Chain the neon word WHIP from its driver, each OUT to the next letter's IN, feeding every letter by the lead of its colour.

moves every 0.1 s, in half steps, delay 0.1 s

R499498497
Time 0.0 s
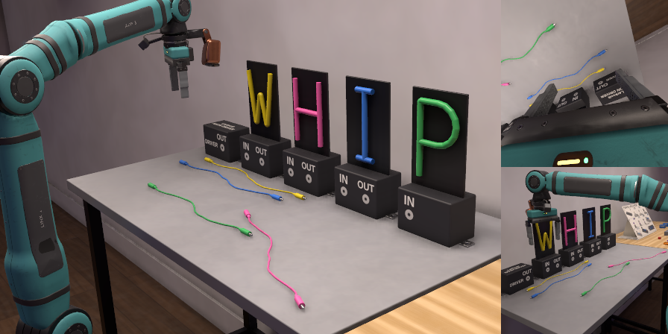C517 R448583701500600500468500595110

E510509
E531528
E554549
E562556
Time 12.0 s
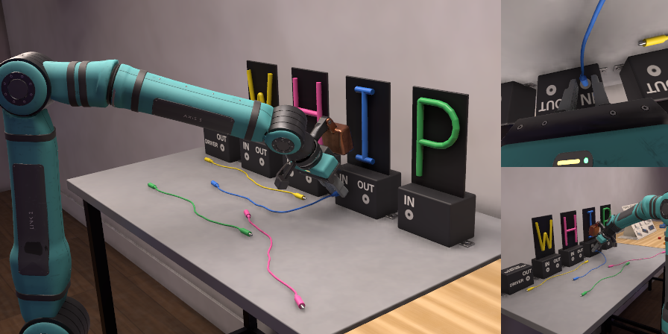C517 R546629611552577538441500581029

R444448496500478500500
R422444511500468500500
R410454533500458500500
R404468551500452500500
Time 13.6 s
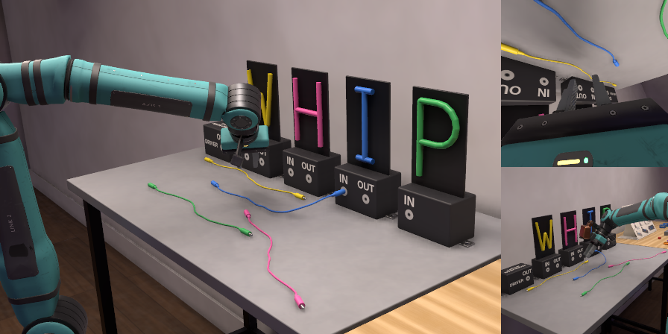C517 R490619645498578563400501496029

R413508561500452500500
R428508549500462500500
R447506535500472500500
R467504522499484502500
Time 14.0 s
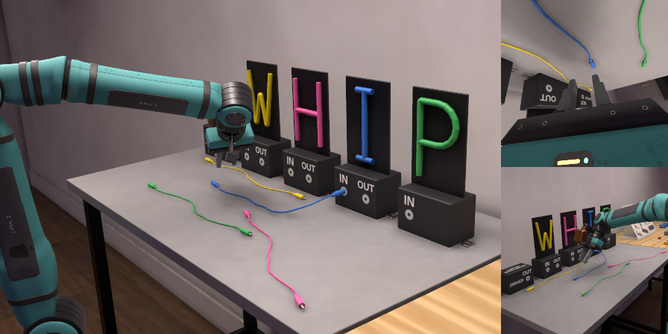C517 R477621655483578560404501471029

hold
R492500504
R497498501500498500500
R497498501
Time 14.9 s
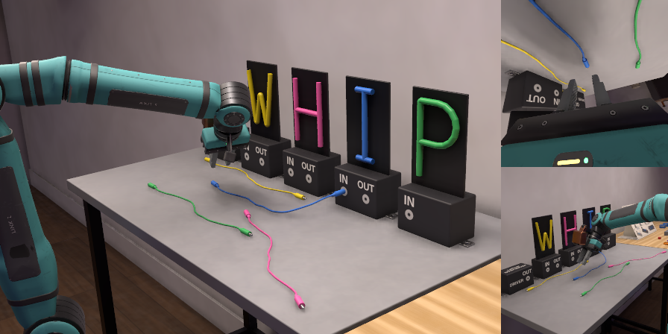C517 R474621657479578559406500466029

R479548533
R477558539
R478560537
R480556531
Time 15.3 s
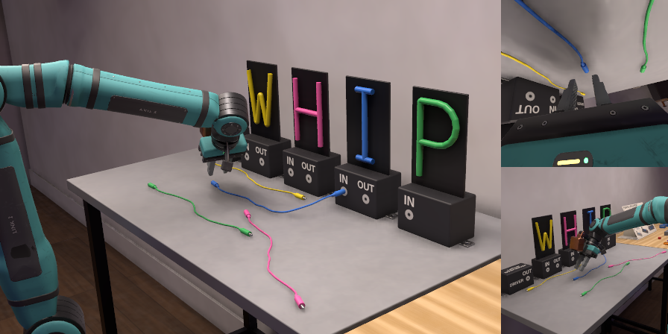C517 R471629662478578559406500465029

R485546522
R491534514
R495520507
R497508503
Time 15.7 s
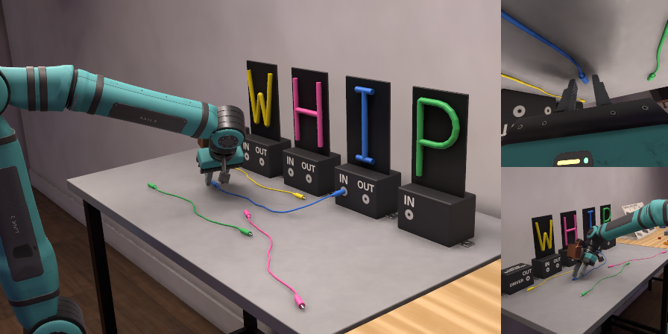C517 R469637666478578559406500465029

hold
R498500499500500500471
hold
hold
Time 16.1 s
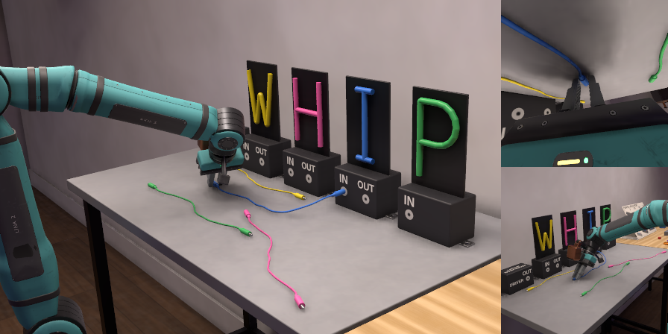C517 R469638666478578559406500466011

R498498499
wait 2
R501476498500506500500
R507454494500512500500
R517438483500522500500
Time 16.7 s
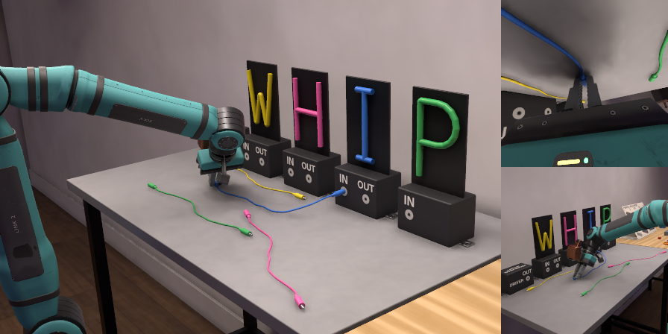C517 R469637666478578559406500466011

R531440472500532500500
R543456461500540500500
R554470452500546500500
R560478447500548498500
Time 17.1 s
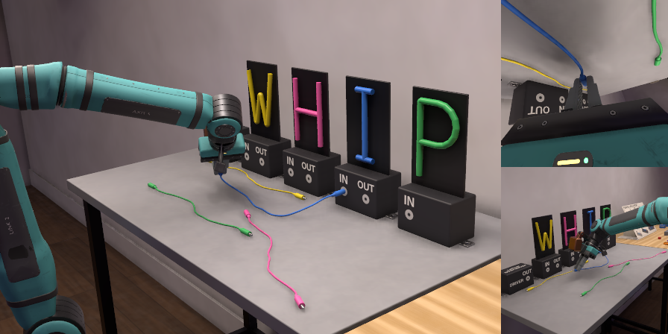C517 R475628662489578562401499484011

R560482443500548498500
R562486442500548498500
R562490440500550500500
R564492439500550500500
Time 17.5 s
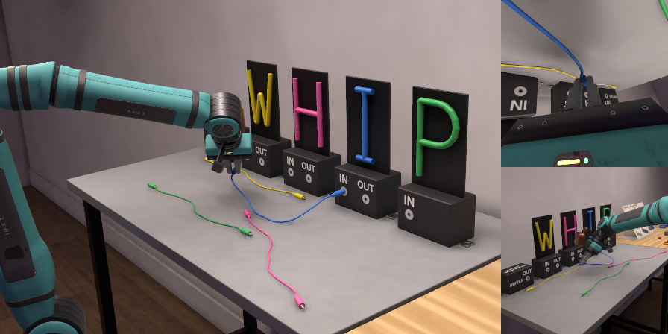C517 R485625653506577563401499510011

R562494441500550498500
R563496440500548498500
R561498439499548498500
R560500438499550498500
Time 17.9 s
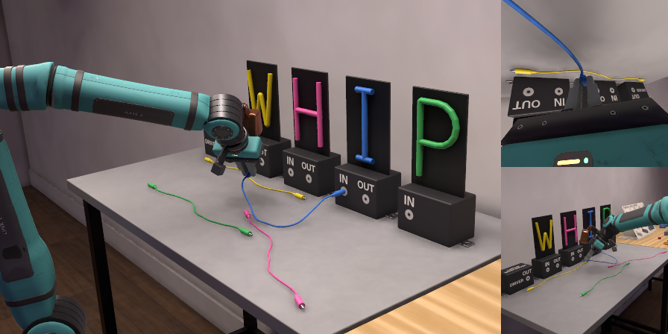C517 R494625644521577560406499534011

R560502439499550498500
R562504443499550498500
R566506447497548499500
R572510466498546501500
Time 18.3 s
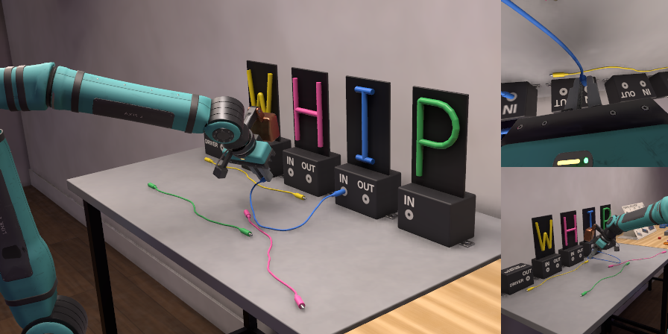C517 R504625634537577552419499558011

R573514484500544500500
R565518505500536500500
R551516515499528499500
R532510514
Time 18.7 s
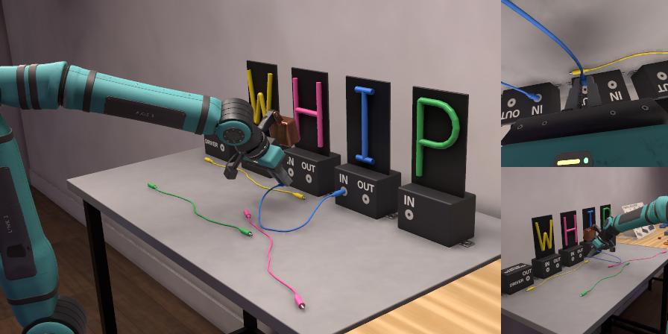C517 R517628631548578540437499578011

R517506511500510497500
R506500505
hold
R500498500500500500500
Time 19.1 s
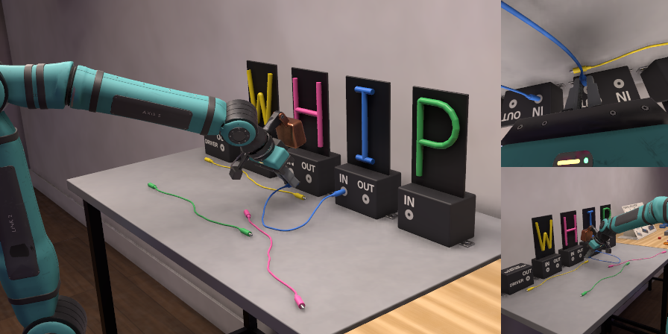C517 R520629632551577537442500581011

hold
hold
R513496512
R526494521
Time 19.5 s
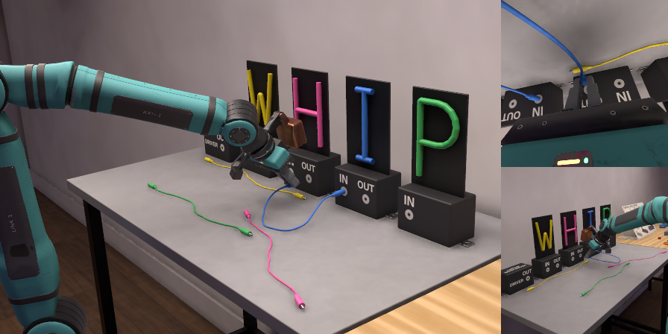C517 R520629632551578537442500581011

R530494524
R524496517
R515496510
R511496508
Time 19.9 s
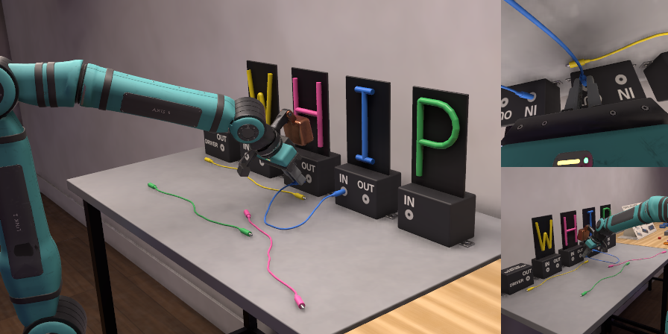C517 R524629635551578537442500581011

R513498509
R512498511
R513498512
R515498513
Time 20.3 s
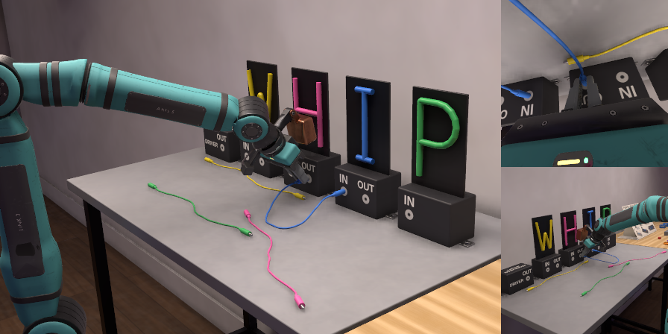C517 R527629637551578537442500581011

R516498512
R515498511
hold
hold
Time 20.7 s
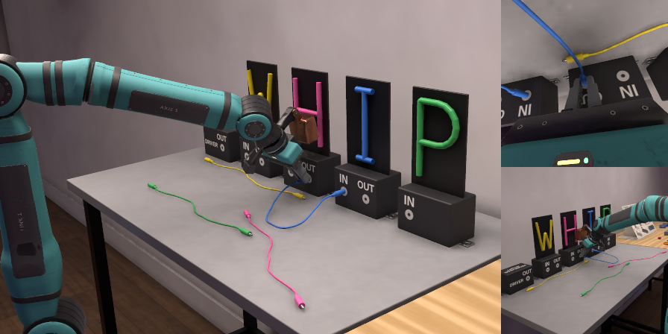C517 R528629638550579536442499581011

R507498507
R502498504
R499498502
R497498500
hold
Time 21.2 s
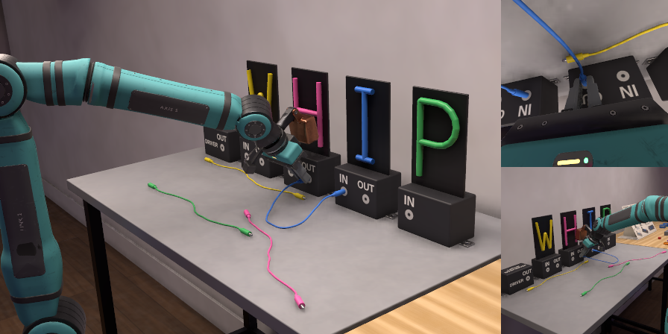C517 R528629638550579536442500581011

hold
hold
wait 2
R497498500500500500516
hold
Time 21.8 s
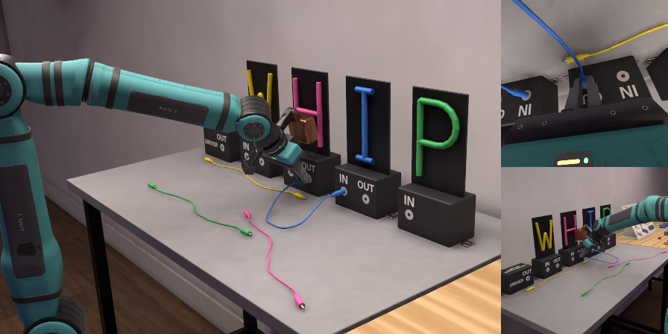C517 R528629638551578537442500581011

hold
hold
R488486496500496500508
R471466492500490500500
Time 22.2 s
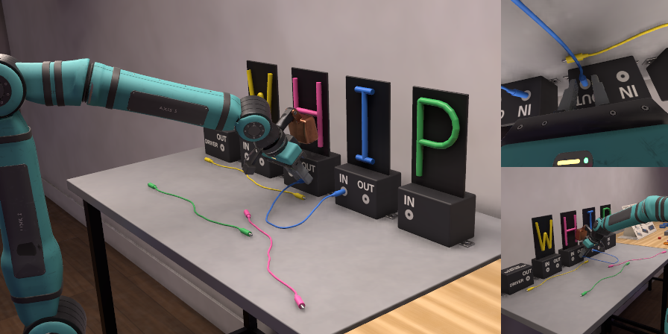C517 R528629638551578537442500581027

R449450503501482498500
R431446526501476498500
R418454560500470500500
R413466588500466500500
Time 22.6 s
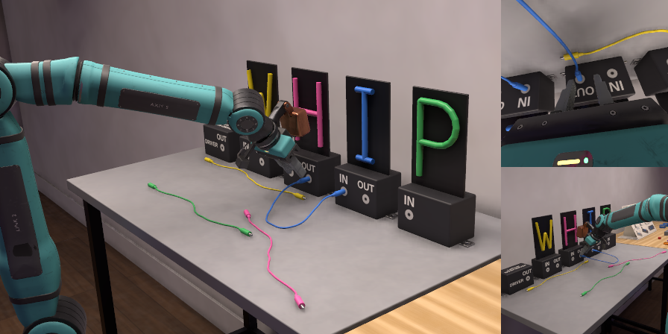C517 R521623638548578541436500577035

R409476609500466500500
R408484620500464500500
R407488624501464501500
R408494625503464500500
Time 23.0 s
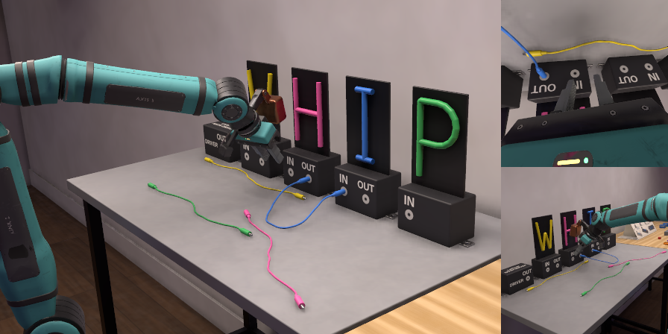C517 R509619651541578547424500565035

R408498625503464500500
R407502624503464501500
R409506624503464501500
R409510623503466501500
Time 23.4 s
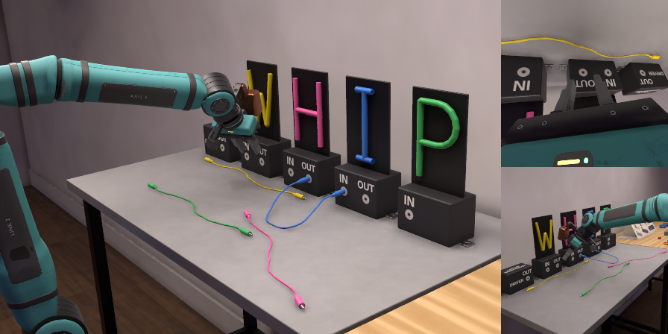C517 R495618671531578555413500549035

R410514624503466501500
R408518623500464500500
R410522622500464500500
R411526618502462499500
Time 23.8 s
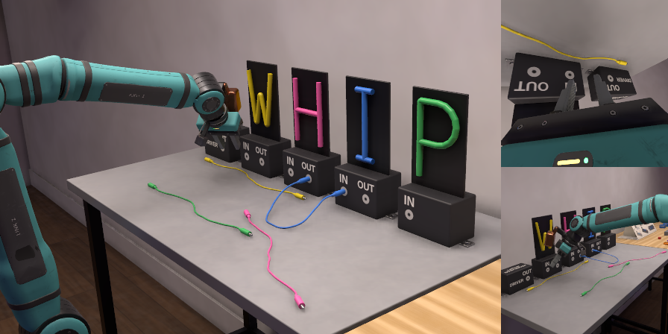C517 R480620691520577560405500532035

R419530605502464501500
R435530584502468502500
R454522557502476502500
R471514535502484502500
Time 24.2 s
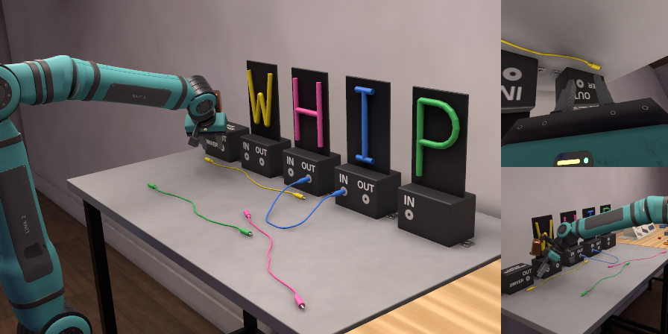C517 R466625711507577563401500510035

R485506517
hold
R496500502500498500500
R498498500
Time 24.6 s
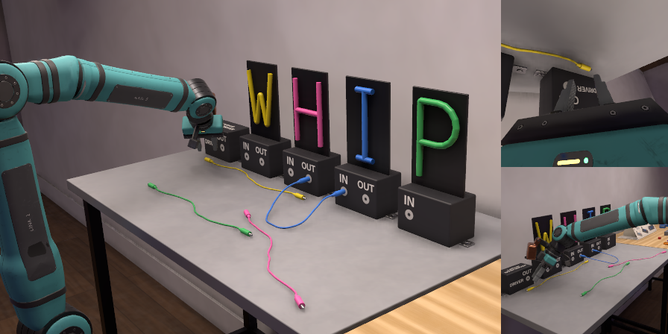C517 R462627716502577564400499503035

hold
hold
R498514510
R499528522500498500500
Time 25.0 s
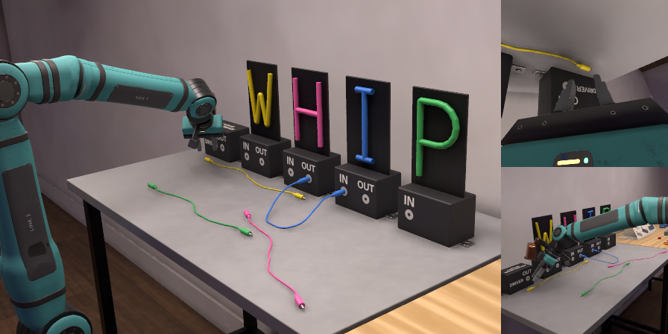C517 R462627716502577564400500503035

R499544530
R499548532502498498500
R499542524502498498500
R496534516
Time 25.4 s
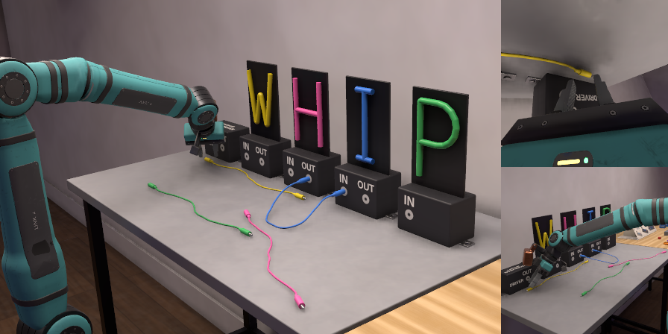C517 R462634721501577564400500502035

R498520508
hold
hold
R500500498500500500465
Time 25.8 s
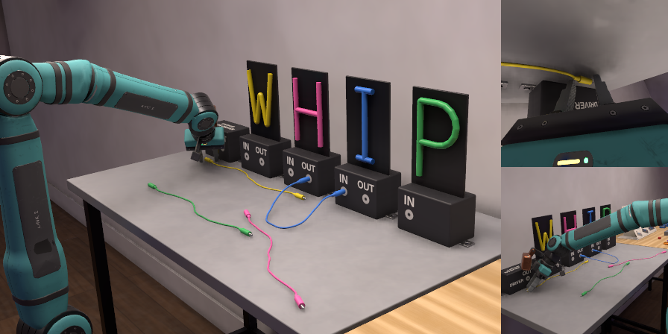C517 R462638722501577564400500501035

hold
hold
R500500500
hold
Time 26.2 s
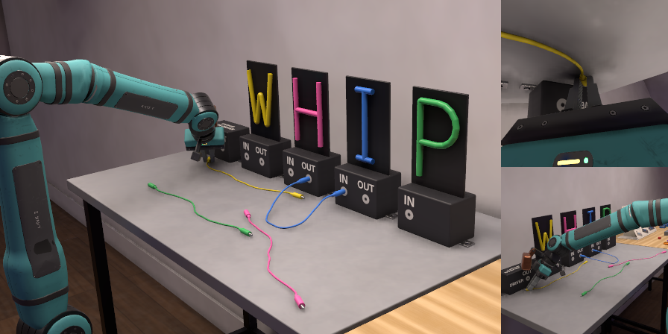C517 R462638722501577564400500501011

hold
R484482488500504500500
R464464474500506500500
R435448451500512500500
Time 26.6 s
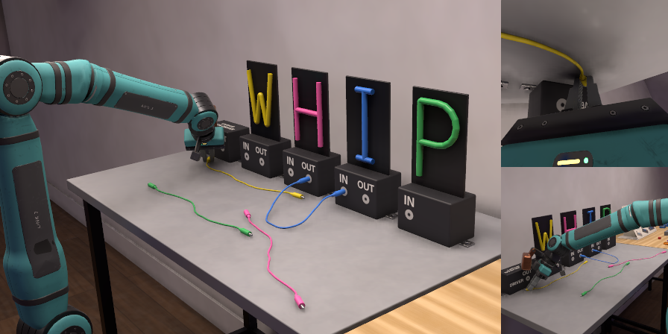C517 R461637722501577564400500502011

R414444434500516500500
R399456420500522500500
R390468415500524500500
R385482411500526500500
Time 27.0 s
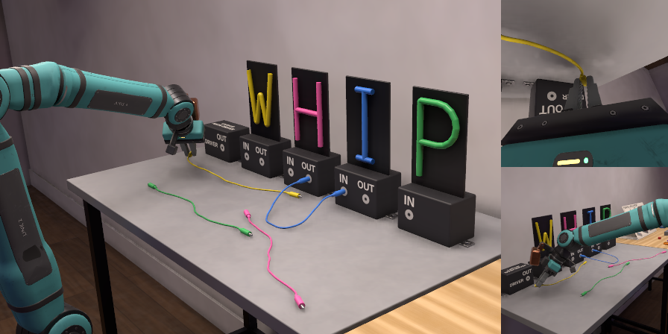C517 R450630714506577564400500510011

R383490409500526500500
R383492409500526500500
R389494411500528500500
R406494423500532500500
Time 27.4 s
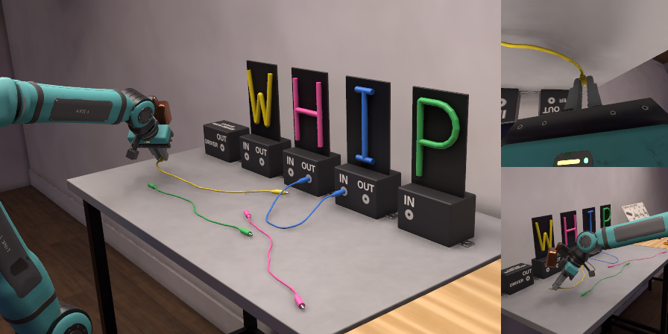C517 R431628699516577562403500525011

R429494437500534500500
R464492464501534502500
R500494489501534502500
R544494519501534502500
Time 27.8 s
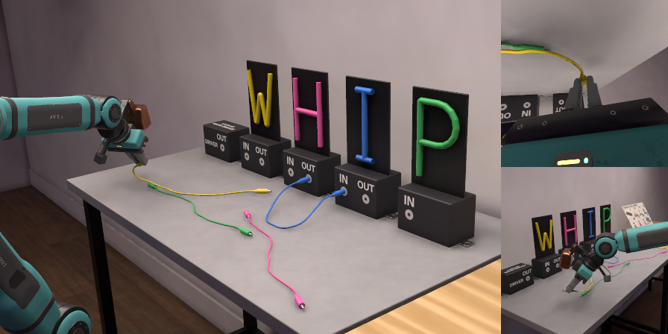C517 R419627688528576558410500544011

R579494545500534500500
R606494564499534498500
R618496574499532498500
R626496578499532498500
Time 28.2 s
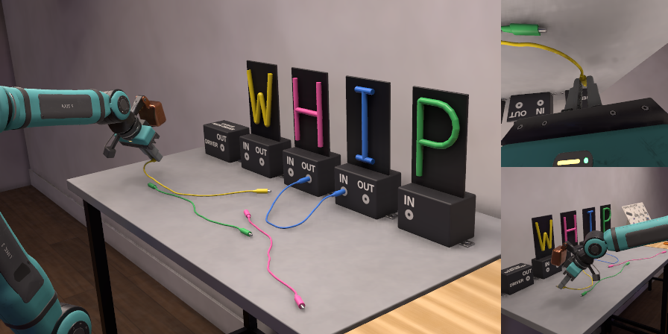C517 R431626694538577552420500560011

R627498578500530500500
R626502577502532499500
R616508572501532499500
R595512558500530497500
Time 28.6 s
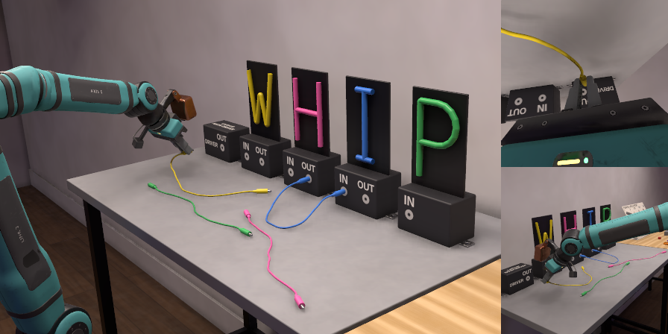C517 R449626705545577545430500571011

R569514543500524497500
R542510524
R523504513501508498500
R509500504
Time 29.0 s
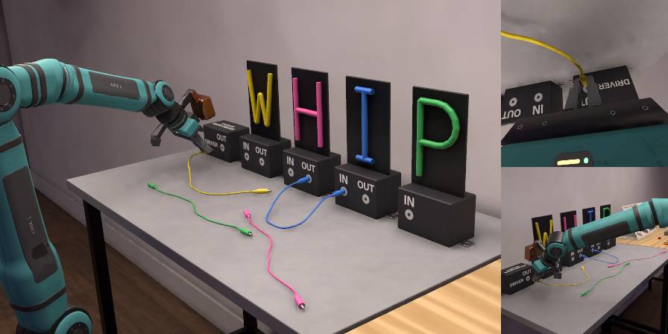C517 R463628714552577538441500581011

hold
hold
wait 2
R511498508499500502500
R523498516
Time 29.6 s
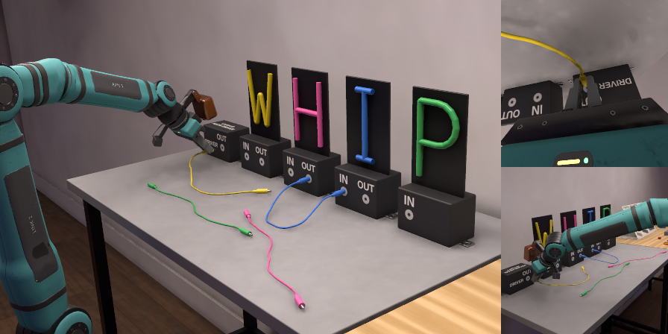C517 R463629715552576537442500581011

R528498520499502502500
R521498515
R515496510
R511496508
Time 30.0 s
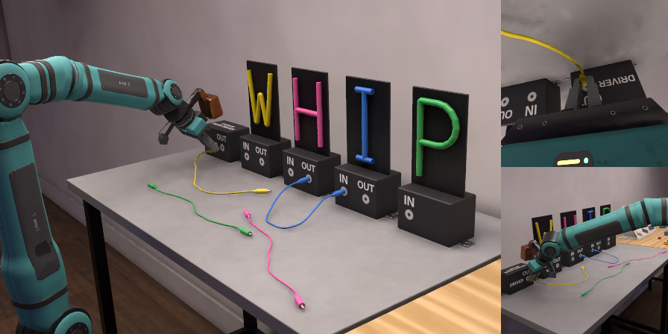C517 R467629718552577537442500582011

R513496506
R514498508
R515498510
R516498512
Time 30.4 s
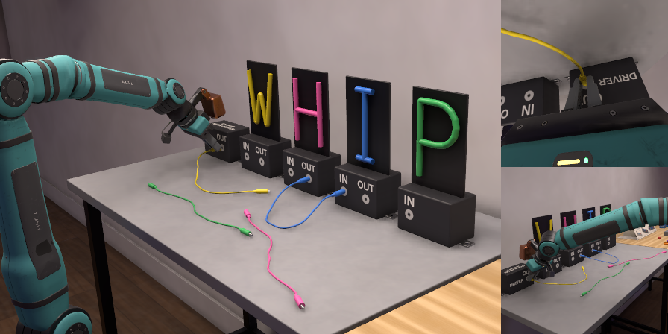C517 R469629719552577536442500582011

R516498512
R515498510
hold
hold
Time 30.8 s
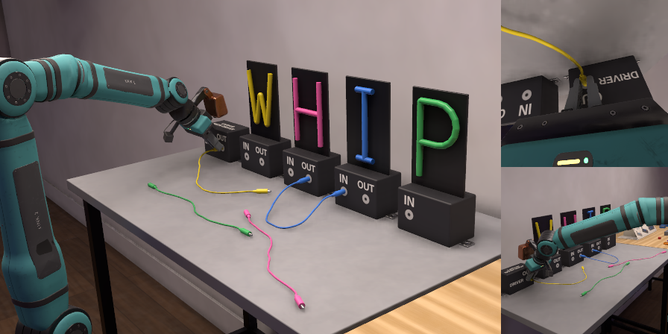C517 R470629720551578536443500582011

R507498505
R503498502
R500498500
R498498499
hold
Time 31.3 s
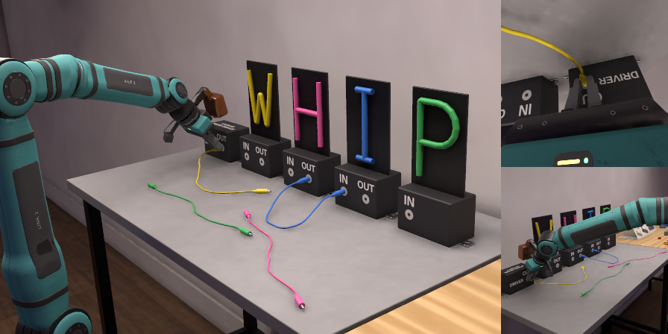C517 R470629720551578536443500582011

R498498499
hold
hold
hold
R498498499500500500516
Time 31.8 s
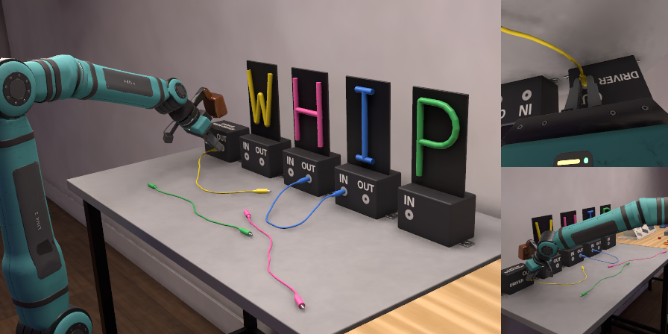C517 R470629720552577536443500582011

hold
hold
hold
R494486488502502501500
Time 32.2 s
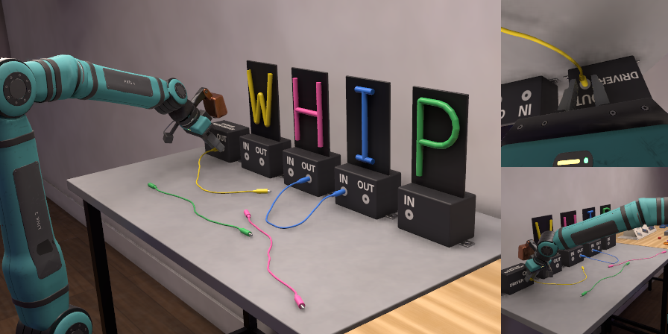C517 R470629720552577536443500582027

R482466473502508501500
R482450449500518500500
R494444421501528498500
R515452396500536500500
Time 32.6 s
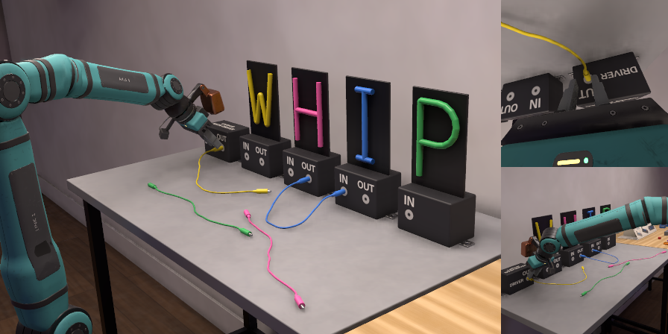C517 R469625717553578535446500584027

R539464376500542500500
R554476368500544500500
R564484364498546499500
R567492363498546499500
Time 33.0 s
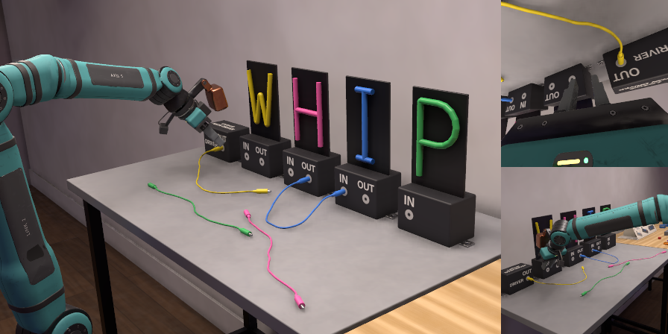C517 R474619696560577521467499594027

R568496362498546499500
R569502362498546500500
R567504362498546500500
R566508363498546500500
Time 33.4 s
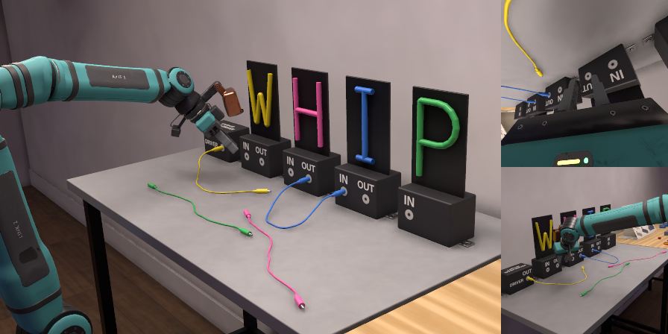C517 R485618675563578506492499600027

R565510365498544500500
R557510379498540498500
R547508402498534498500
R531506431500524498500
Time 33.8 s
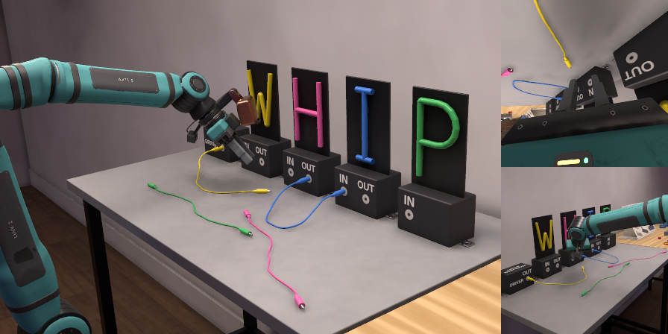C517 R496620654562578491515500599027

R521504456
R509502476500508500500
hold
hold
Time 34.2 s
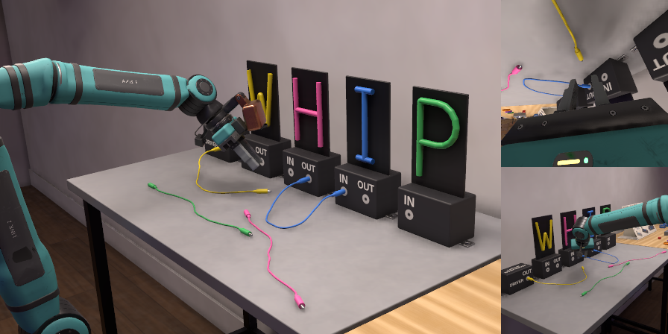C517 R499621647561578485524499597027

hold
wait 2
R500514498500496500500
R500532498500492500500
R501552496500490500500
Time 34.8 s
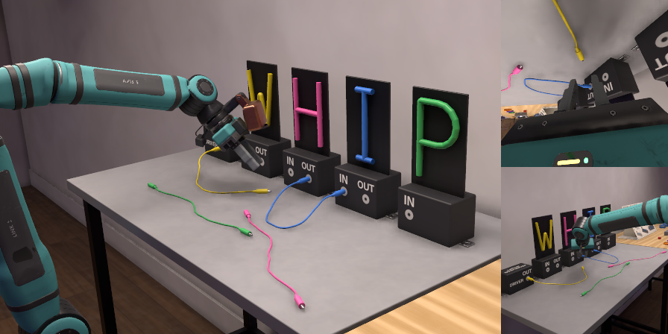C517 R499621647561578485524500597027

R501562496500488498500
R503562497500490498500
R504556497500492500500
R506544497
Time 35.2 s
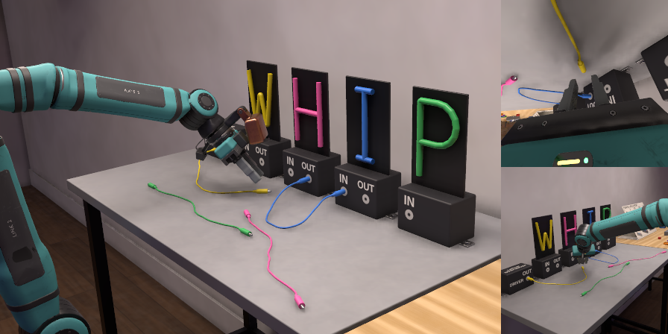C517 R500631646562577489518500598027

R506534497500498500500
R504520497
hold
hold
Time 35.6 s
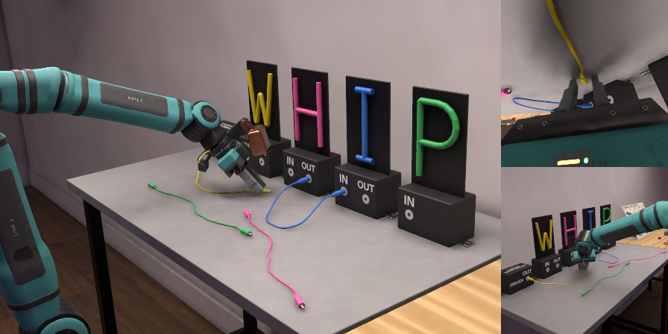C517 R501637646563577490516500599027

R498498500500500500473
hold
hold
hold
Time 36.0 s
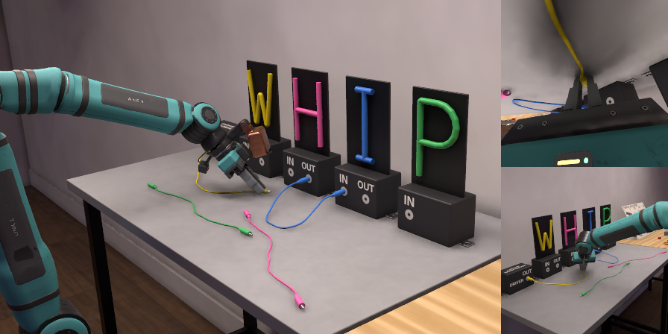C517 R501638646563577490516500599011

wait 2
R496474503500494500500
R491450510500488500500
R476434530500476500500
R461436552500468500500
